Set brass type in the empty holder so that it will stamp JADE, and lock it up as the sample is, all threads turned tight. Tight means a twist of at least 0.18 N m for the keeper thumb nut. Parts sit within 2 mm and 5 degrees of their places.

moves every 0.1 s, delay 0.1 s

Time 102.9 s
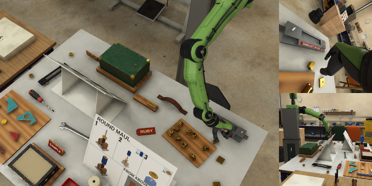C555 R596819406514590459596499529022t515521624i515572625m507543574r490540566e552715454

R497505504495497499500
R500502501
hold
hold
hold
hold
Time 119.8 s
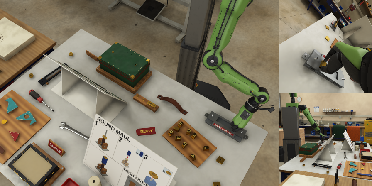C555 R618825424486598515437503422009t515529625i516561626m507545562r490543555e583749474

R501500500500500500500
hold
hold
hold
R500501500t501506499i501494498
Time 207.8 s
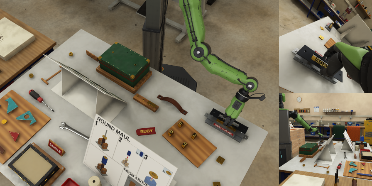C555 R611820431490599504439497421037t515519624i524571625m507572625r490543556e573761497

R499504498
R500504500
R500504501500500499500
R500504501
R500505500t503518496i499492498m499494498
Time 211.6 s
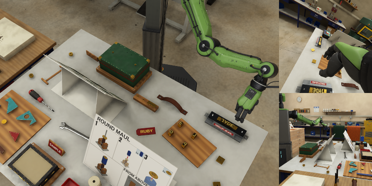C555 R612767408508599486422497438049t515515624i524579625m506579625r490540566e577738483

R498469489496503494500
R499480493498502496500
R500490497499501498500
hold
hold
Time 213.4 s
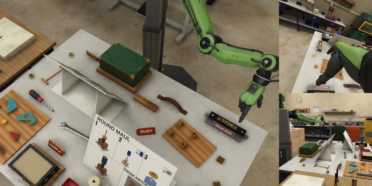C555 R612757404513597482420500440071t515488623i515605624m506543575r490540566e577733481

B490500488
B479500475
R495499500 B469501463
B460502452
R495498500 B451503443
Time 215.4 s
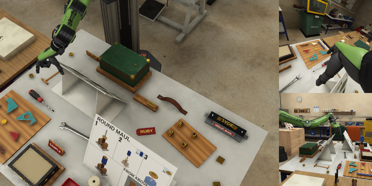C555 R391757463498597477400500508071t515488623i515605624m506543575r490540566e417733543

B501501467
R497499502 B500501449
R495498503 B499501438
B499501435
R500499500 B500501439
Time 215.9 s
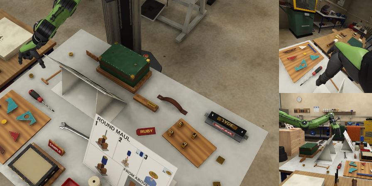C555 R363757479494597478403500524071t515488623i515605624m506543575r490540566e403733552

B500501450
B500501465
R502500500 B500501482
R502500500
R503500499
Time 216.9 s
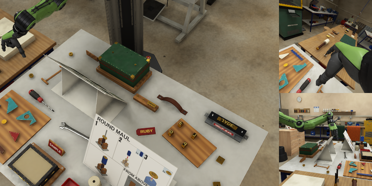C555 R341757496492597479407500537071t515488623i515605624m506543575r490540566e388733565

hold
hold
hold
hold
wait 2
R496511505501502501500t500514502i500486502
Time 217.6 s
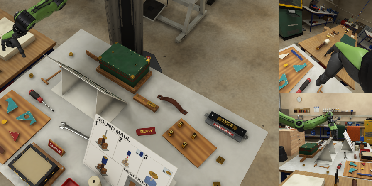C555 R341757496492597479407500537071t515488623i515605624m506543575r490540566e388733565

R490524509502504503500t500518502i500482502
R484538512502504505500t500516501i500484501
R480547513502504506500t500511500i500488500
R479550518502504506500t500512500i500489500
R480549523502505507500t500514500i500488500
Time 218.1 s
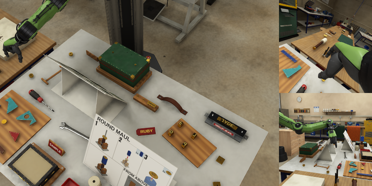C555 R332777503482597484410491543038t515510625i515582626m506543575r490540566e386740571

R481548525501504507500t500505500i500497500m500500499
R483548525499503507500t501516498i501485498m500500497r500500498
R490552519497502504500t500502500i500497500m500501500r500501500
R500554514497501500500t500502500i500498500m500500501r500500501
R511549518503504495500r500500501
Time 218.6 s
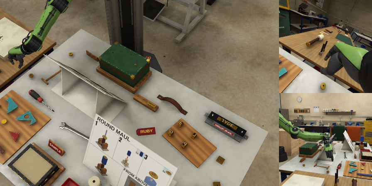C555 R325802513473595484414484548019t515523624i516571625m506544573r490540565e386748578

R518542526510507492500
R520534526515505490500
R518528524516501489500
R513519516513498490500
R509513508508497493500
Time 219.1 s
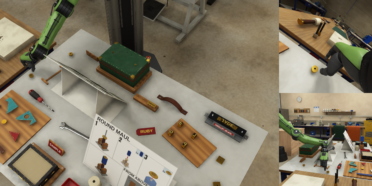C555 R335823527490599507414488549022t515521624i515573625m506543574r490540566e394753574

R504506503504498496500
hold
hold
hold
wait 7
R498501493496499499500
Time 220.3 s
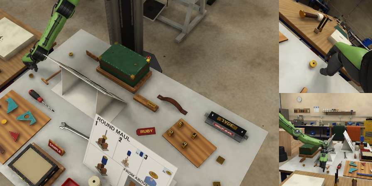C555 R336824528493599510413489547022t515521624i515573625m506543574r490540566e395753573

R496503485493498498500
R496503481491497496500
R496504481490497496500
R498507488492498497500
R499511497495498499500t500505500i500496500
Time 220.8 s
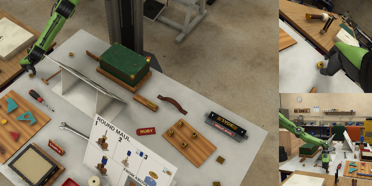C555 R334826520498600498411499545022t515521624i515573625m506543574r490540566e396748567

R500510500497498500500t500506500
R500506500i500495500
R500503500t500505500i500495500
Rt500504500i500495500
Rt500504500i500495500
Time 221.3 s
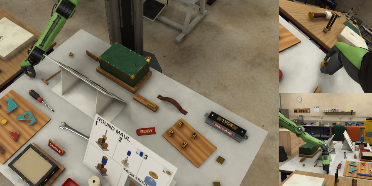C555 R334830519499600492410502543014t515527624i516568625m506543574r490540566e397747566

Rt500504500i500495500
R500499500t500502499i500497499
R500496500501501500500t500508498i500492498m500500498r500500498
R500491499502501500500t501513496i502488496m500500497r500500497
R500482499504502500500t501515496i502487496m500500497r500500497
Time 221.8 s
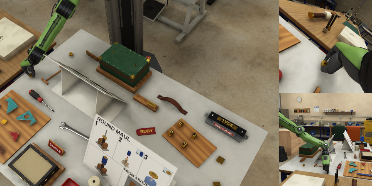C555 R334829519499600493410502543010t515529624i515564625m506543573r490540565e397747566

R499474499505503501500t501515496i502486496m500500497r500500497
R488465498502503504500m500500497r500500497
R478459497499504506500m500500497r500500497
R478454494497504506500m500500497r500500497
R483452492496505505500
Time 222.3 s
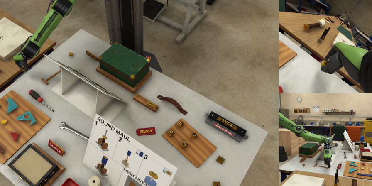C555 R327809517491600496413495549009t515530624i515564625m506544568r490540560e391744568

R487450491496505504500m500500497r500501497
R490448491496504504500
R491448491495503505500m500500497
R492449493494503505500m500500497r500501499
R493454495495503505500
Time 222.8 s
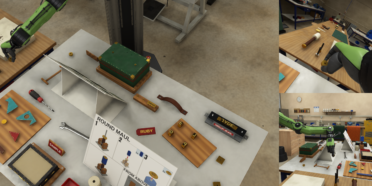C555 R321785513483598489417492556009t515530624i515564625m506544565r490541557e386737570

R495460496495502504500
R496471497496502503500m500501499r500501499
R497481499497501502500
R499491500
hold
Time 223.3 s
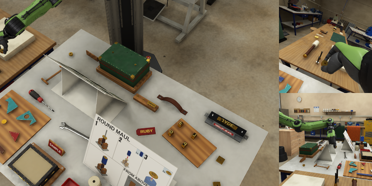C555 R318768511477596483420491559009t515530624i515564625m506545562r490543556e382732571

hold
hold
R501497500
R501491500e500491500
R500482501e500482500
R500476501e500478500
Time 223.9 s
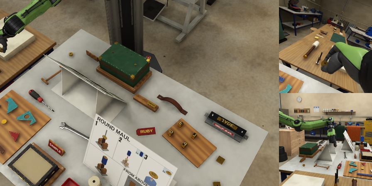C555 R318764511477596483420491559009t515530624i515564625m506545562r490543556e382728571

R501475501e499479500
R501477500e499480500
R500483500e500481500
R500492500e501487500
hold
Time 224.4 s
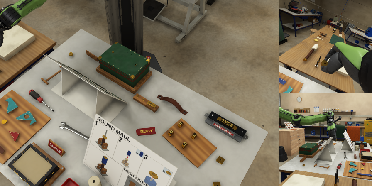C555 R318754511477596483420491559009t515530624i515564625m506545562r490543556e382720571

hold
R500499500
hold
hold
B499500509
B497500523
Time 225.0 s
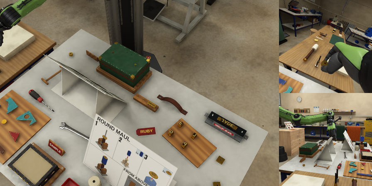C555 R318754511477596483420491559009t515530624i515564625m506545562r490543556e382718571

R502499499 B495500533
R503499499 B495500530
B498500517
R499500502 B504500510
B513500513
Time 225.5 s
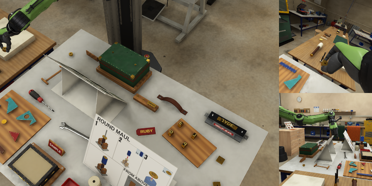C555 R331754499479596481415491552009t515530624i515564625m506545562r490543556e390718564

B522500524
R504500496 B531501535
B540501545
R505499498 B548502553
B553503561
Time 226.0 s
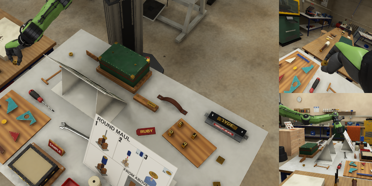C555 R358754468481596478409492541009t515530624i515564625m506545562r490543556e411718536

R502500499 B559504569
B563504573
B567504576
B569505580
R502498501 B570505581
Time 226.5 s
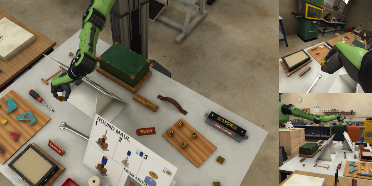C555 R420754419487596475402492518009t515530624i515564625m506545562r490543556e452719501

B569505580
B567505577
B564505575
B561504569
B555504562
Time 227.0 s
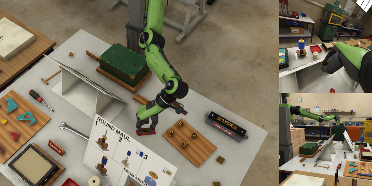C555 R511754381495596472401492488009t515530624i515564625m506545562r490543556e517719469

B548503555
B541503547
R496498502 B534502537
B525501527
R497499500 B515501515
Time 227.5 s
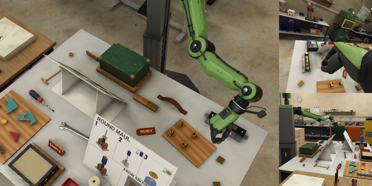C555 R577754372500596472405491469009t515530624i515564625m506545562r490543556e565719459

R495499499 B506501507
hold
hold
hold
hold
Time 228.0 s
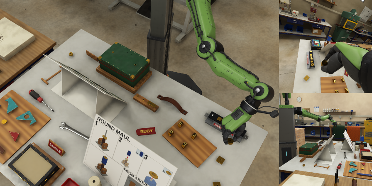C555 R584754371501596472406491467009t515530624i515564625m506545562r490543556e571718458

hold
hold
R499499501
hold
hold
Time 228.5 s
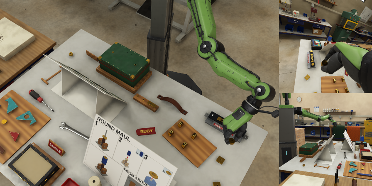C555 R586754371501596472406491467009t515530624i515564625m506545562r490543556e572718458

R507511506499495505500 B500500500
R513524513498489510500
R516538521497482514500
R516545528496477515500
R515548535496474514500
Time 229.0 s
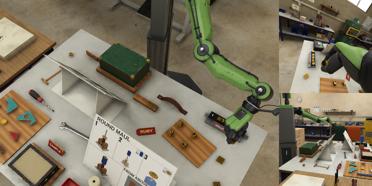C555 R590763376494595469414479453009t515530624i515564625m506545562r490543556e567727461

R512546540498472511500
R510543543500470509500
R508541544502469507500
R506540545504469504500
R505538546506470502500
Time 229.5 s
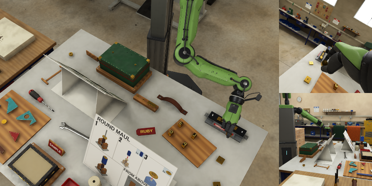C555 R596787397494592462455463418009t515530624i515564625m506545562r490543556e544736468

R504534549508470502500
R504529551510470502500
R502529552512472501500
R499530551514474501500
R495531544513477501500
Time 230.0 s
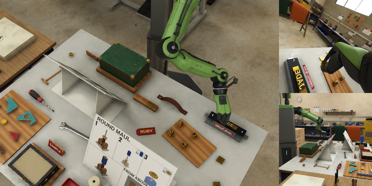C555 R597806427508598480511479403009t515530624i515564625m506545562r490543556e526726470

R492530535512480500500
R492524524510486499500
R493515515507491499500
R496507507
hold
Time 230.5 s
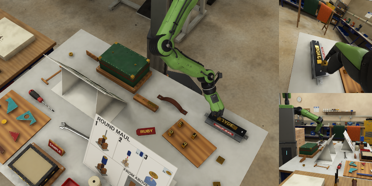C555 R595818442512599499537495407009t515530624i515564625m506545562r490543556e521726473

hold
R499499500
hold
hold
hold
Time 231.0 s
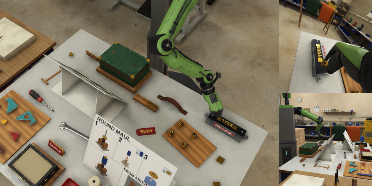C555 R594818442512599500538495407009t515530624i515564625m506545562r490543556e521726473

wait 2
R499501502501497500500
R498502504501494501500
R497502504501494502500
R497501504501494501500
R498502503500498501500
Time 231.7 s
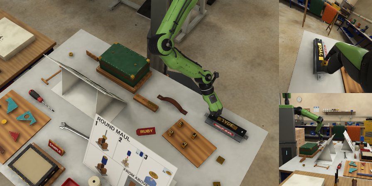C555 R593819444510599502545497411009t515530624i515564625m506545562r490543556e521724472

R499504502500502500500t500514496i502485495
R500505501499504500500
R500504500499505500500
R500505500499506500500
R499507499500507500500
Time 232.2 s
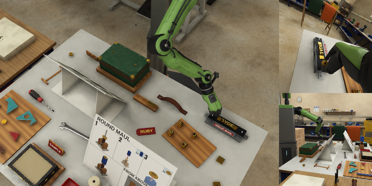C555 R593820444510599501540497409009t514530624i515563625m506545562r490543556e520728475

R499506499500505500500
R500502501
Rt503514496
hold
hold
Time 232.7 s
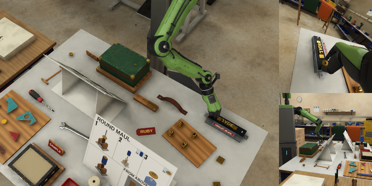C555 R593822444510599500535496406008t513531624i515565625m506545562r490543556e519732477

R500500500500510500500t504518494i504478492
R500499499500521499500t504521493i504476491
R500499500501533495500i504476491
R499499500502542491500t503522492i504476491
R499500500501546490500t503521492
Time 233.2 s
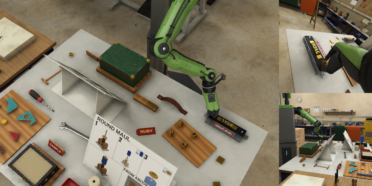C555 R593822444515599496499496400008t514531624i515564625m506545562r490543556e521738481

R499500501500547491500t503521493i504477492
R499499502499547492500
R500500502498547494500
R500500502497548496500t503519493i504478492
R501500502495547497500t503518494i503480493
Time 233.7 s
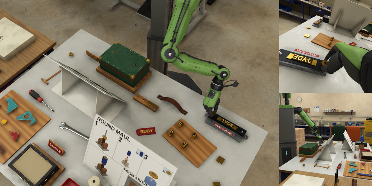C555 R593822444519596478423501436008t514531624i515564625m506545562r490543556e533755491

R501500502495541498500t503517495i503482494
R502500502495534500500i502482494
R501499502497520500500t503516495
R500499501i502483494
hold
